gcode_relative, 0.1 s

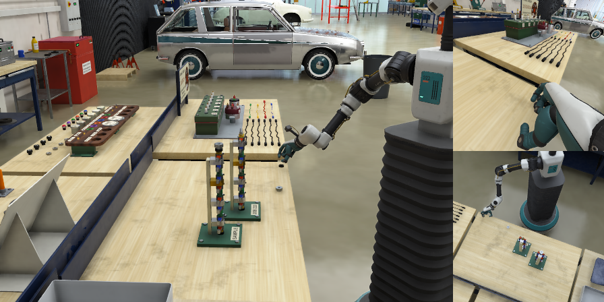R 188 -705 793, 47 -18 -87, -36 -93 0, 31, tips 16 15 107, 16 79 108, 6 44 74, -10 40 66, -21 39 60. Base. Camera 1513 1022 1587, -48 -82 -32, -86 51 -1

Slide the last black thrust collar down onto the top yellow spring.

G91 G1 X-8.6 Y-6.3 Z-5.5 A0.1 B0.1 C-0.6 S31.1
